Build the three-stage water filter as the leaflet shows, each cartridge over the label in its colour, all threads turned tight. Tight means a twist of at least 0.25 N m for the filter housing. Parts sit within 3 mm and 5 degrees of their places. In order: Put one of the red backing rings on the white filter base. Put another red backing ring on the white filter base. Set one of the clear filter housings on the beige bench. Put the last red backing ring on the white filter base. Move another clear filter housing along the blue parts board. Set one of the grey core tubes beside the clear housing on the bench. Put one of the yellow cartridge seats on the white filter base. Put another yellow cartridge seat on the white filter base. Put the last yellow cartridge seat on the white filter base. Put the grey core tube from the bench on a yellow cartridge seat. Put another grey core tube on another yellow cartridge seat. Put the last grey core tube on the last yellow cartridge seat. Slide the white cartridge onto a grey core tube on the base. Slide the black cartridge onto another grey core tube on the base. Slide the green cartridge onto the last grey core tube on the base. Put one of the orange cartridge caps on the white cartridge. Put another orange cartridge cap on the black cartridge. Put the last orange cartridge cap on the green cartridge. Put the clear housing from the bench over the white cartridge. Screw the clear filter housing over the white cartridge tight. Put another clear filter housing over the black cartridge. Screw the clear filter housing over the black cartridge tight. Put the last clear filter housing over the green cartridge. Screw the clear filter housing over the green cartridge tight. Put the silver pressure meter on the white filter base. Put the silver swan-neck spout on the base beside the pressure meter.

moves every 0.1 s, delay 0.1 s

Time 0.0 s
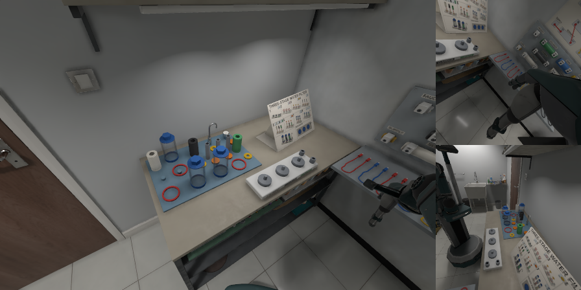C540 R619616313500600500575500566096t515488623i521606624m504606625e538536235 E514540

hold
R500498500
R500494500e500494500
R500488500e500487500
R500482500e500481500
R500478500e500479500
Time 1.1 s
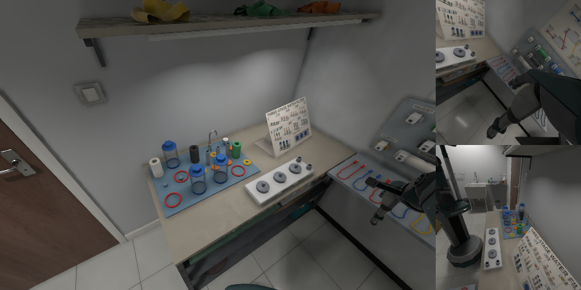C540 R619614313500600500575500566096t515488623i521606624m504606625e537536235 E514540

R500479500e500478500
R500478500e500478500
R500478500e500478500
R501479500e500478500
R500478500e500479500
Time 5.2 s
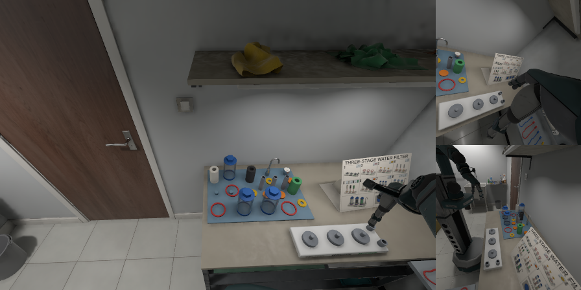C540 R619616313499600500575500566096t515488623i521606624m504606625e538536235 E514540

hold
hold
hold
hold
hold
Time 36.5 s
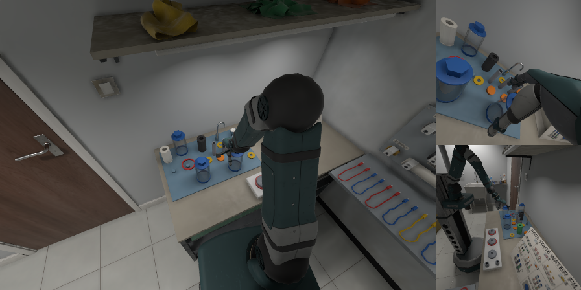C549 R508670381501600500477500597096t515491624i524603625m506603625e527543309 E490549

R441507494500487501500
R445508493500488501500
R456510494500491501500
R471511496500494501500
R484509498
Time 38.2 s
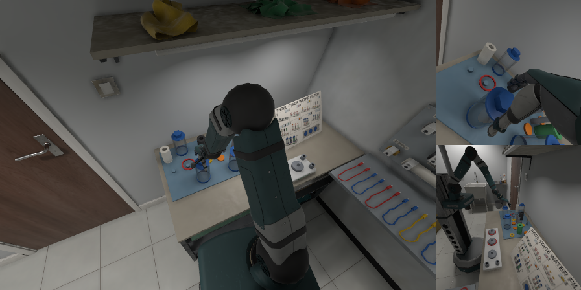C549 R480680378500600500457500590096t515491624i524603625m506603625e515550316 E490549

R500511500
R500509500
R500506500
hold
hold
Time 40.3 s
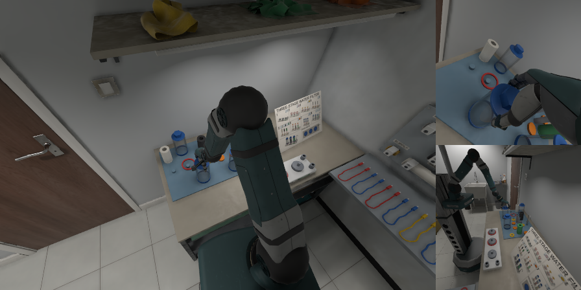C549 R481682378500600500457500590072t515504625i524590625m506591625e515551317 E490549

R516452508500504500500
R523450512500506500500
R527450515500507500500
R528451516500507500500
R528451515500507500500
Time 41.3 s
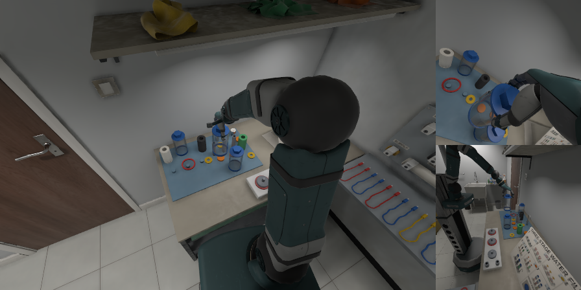C549 R509635394500600500481500598072t515504625i524590625m506591625e533535293 E490549

R553495525500511500500
R554498526500511500500
R555500525500511500500
R555501524501511500500
R554506522501510500500
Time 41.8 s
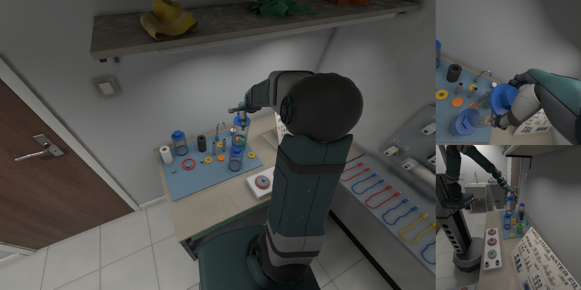C549 R536634406500600500502500600072t515504625i524590625m506591625e539538301 E490549

R552513521501509499500
R546526518500508499500
R541537516500507500500
R538543514501507500500
R536544513501506500500
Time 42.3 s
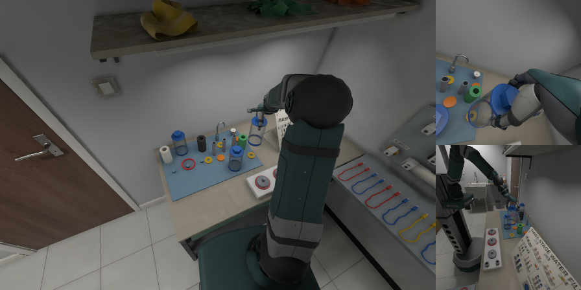C549 R559649416500600500516500599072t515504625i524590625m506591625e546546315 E490549

R535544512501506500500
R535544512500506500500
R536544512500505499500
R535544511501505499500
R531543510501505500500
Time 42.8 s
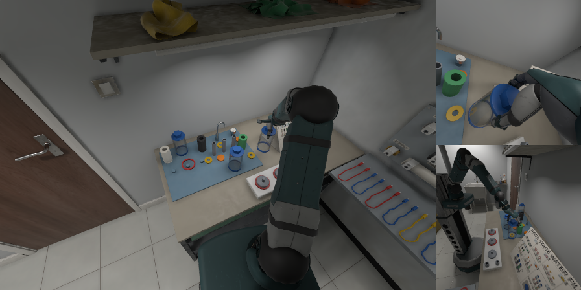C549 R577672422500600499526501596072t515504625i524590625m506591625e555561329 E490549

R526539508501504500500
R517529505
R509519502501501499500
R503511500
R501508499500500500500
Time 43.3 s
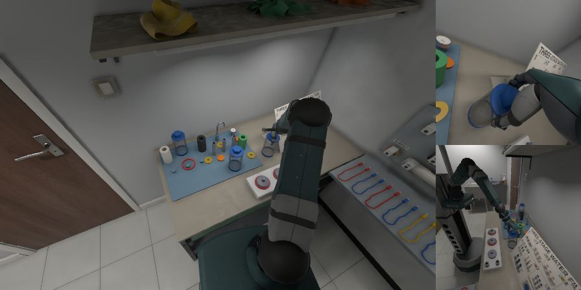C549 R585686425500600500530500595072t515504625i524590625m506591625e560572336 E490549

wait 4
R500501500t501518499i499490500m500492499
Rt501500500i500500501m500499500
Rt500498500i500502500m500502500
Rt500497500i500504500m500504500
Rt500491500i500510499m500511500
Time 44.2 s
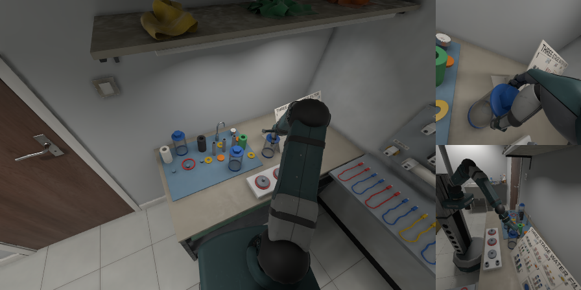C549 R585687425500600500530500595078t515500624i524592626m506593625e561572337 E490549

Rt500490499i500511500m500512500
Rm500508500
hold
Rt500499500
hold
hold
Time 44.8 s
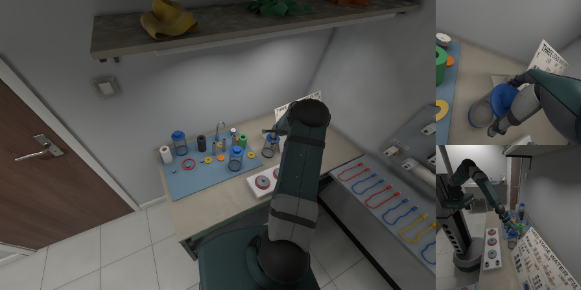C549 R585687425500600500530500595096t515490623i524603625m506603625e561572336 E490549

hold
R499482500m500501500
R496466500
R482462498500496499500
R466471497500493499500
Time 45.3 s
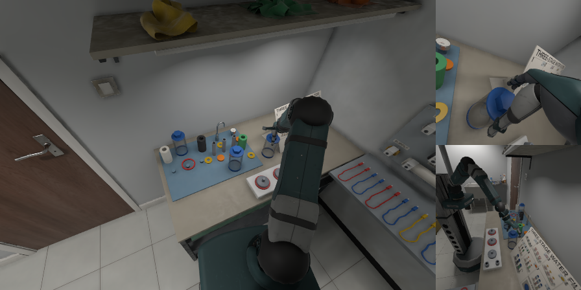C549 R583678425500600500530500595096t515490624i524603625m506604625e558565333 E490549

R454483496499490499500
R447492495499489498500
R445496494500488498500
R444496494500488499500
R443496494499488499500
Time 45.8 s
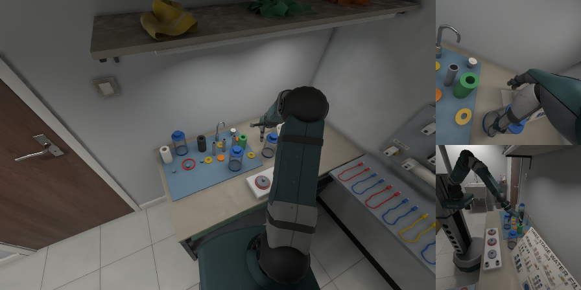C549 R559671422503600501511499599096t515490624i524603625m506604625e547558329 E490549

R443496493500488499500
R444497492500487498500
R444497492500487498500
R443498491500487499500
R443499490500488499500
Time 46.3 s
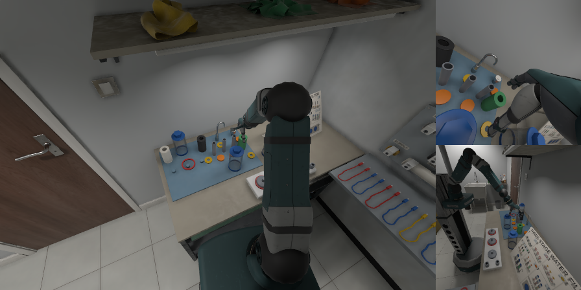C549 R530669418507600501488499599096t515490624i524603625m506604625e535555326 E490549

R444502489500487499500
R445507489500487499500
R446514490500488499500
R447518490501488499500
R448521488501488499500
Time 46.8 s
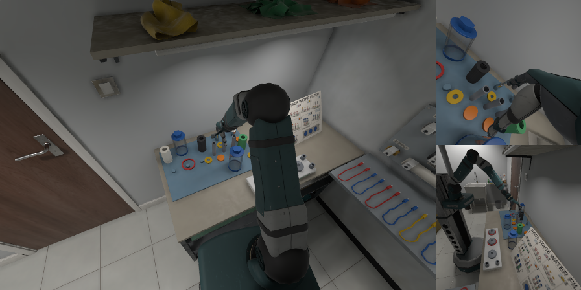C549 R502673413509600504465500594096t515490624i524603625m506604625e523557327 E490549

R449521487501488499500
R449522487500488499500
R450524487500489499500
R453528488501490499500
R458533488501490499500
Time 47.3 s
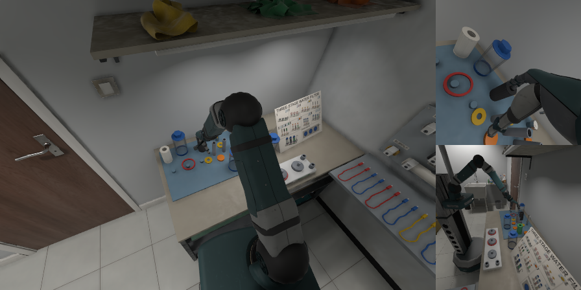C549 R476685407511599507446500584096t515490624i524603625m506604625e510566330 E490549

R462539489501491499500
R466542490501492500500
R471541491501494500500
R476537492501495500500
R483527494501496500500
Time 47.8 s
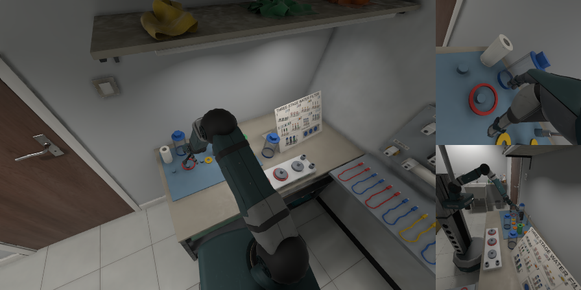C549 R459706402511599509435500576096t515490624i524603625m506604625e499582335 E490549

R491518497
R496508499
hold
R499499499500500500500
R500500499
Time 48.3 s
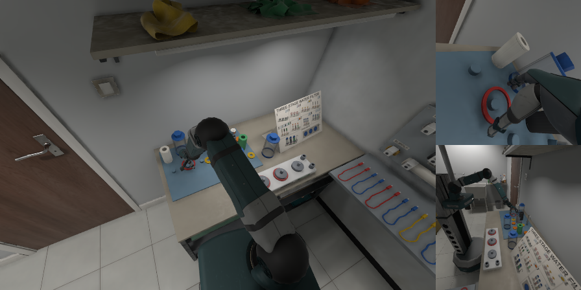C549 R455712401511599510433500574096t515490624i524603625m506604625e497587335 E490549

hold
hold
hold
R501503500
R501507500
R501510500
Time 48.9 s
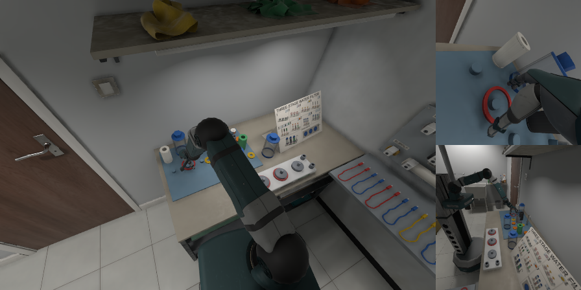C549 R455714401511599510433500574096t515490624i524603625m506604625e497588336 E490549

R500509500
R500507500
R500505500
hold
hold
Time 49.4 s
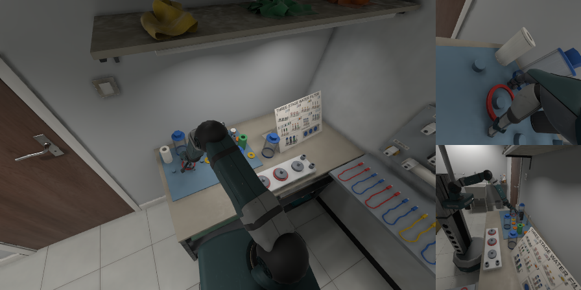C549 R455717401511599510433500574096t515490624i524603625m506604625e496590337 E490549

Ri500501500
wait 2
Rt500514501i500489501m500488500
Ri500489500
Ri500489500m500488500
R501503499t500506500i500489500m500493500
Rt500501500i500499500m500499500
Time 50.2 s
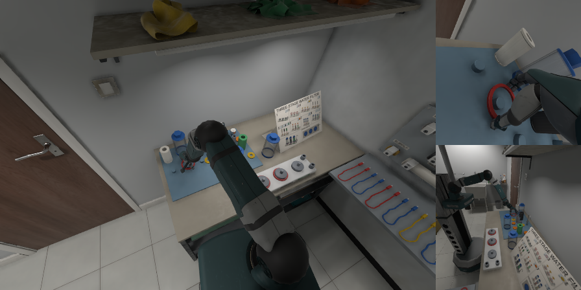C549 R455717402510599511433499574080t515500624i524596625m506594625e496590337 E490549

Rt501506501i500498501m500498500
Rt501511501i500497501m500496500
Ri500495501m500495500
Rt501511501i500494501m500494500
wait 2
R501485500
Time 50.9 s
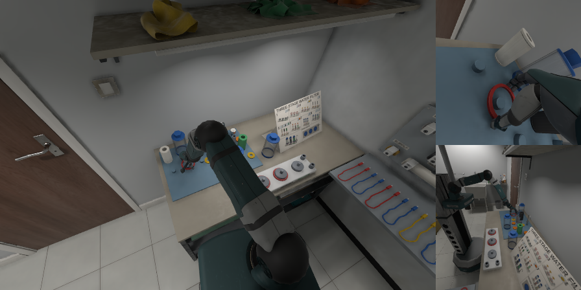C549 R455717402511599511433499574079t515501625i524596625m506594625e496590337 E490549

R502466500
R506451501500501500500
R514449501500502500500
R527456503499505500500
R540465504499507500500
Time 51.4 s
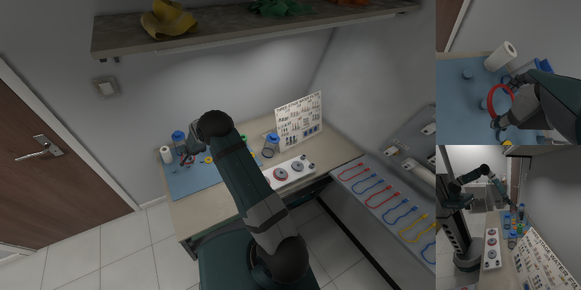C549 R459697402511599511434499575079t515501625i524595625m506594625e503572331 E490549

R547470504499508500500
R550471504500508500500
R550472504500509500500
R550472503500509499500
R550472503499509499500
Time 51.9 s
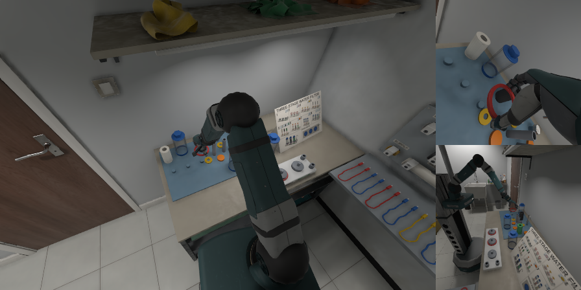C549 R483681403512599508447499585079t515501625i524595625m506594625e517558325 E490549

R551473503500509499500
R552475502500510500500
R553479501500510500500
R555487501499511500500
R558495501499511499500
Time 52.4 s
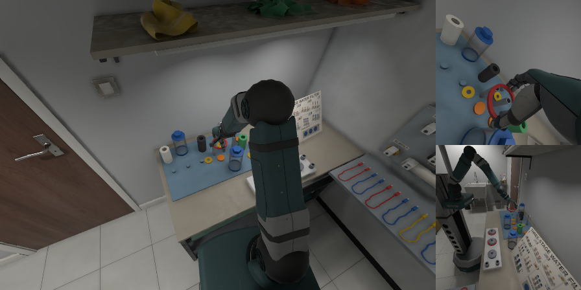C549 R510668403513599506462499593079t515501625i524595625m506594625e529549318 E490549

R559500500500511499500
R559501499500512500500
R558501498500512500500
R559501498500512499500
R559502498500512499500
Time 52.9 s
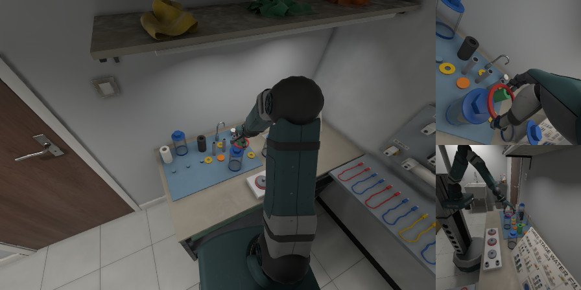C549 R539668403514599503483500599079t515501625i524595625m506594625e540548317 E490549

R559502496500512500500
R558502496500512499500
R558501495500511499500
R559501494500511499500t499511501
R559501493500512500500
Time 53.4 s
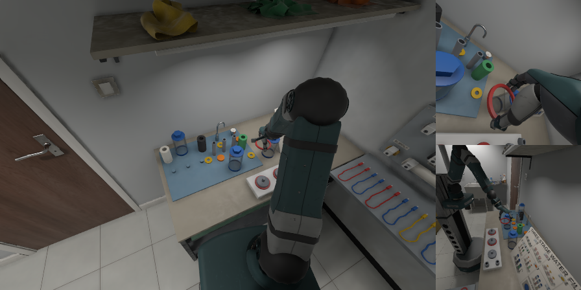C549 R569669400515599499504500600079t515501625i524595625m506594625e551549317 E490549

R558502493500512500500
R558502492500511500500
R558502491500511499500
R558501491500511499500
R557502490500510499500
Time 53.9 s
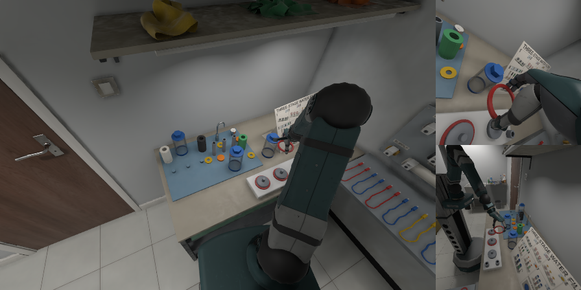C549 R598670396514599496525500597079t514501625i524595626m506594625e563552317 E490549

R555505490500510499500
R544519491500508500500t501511501
R531534494500506500500
R517547497
R507553498
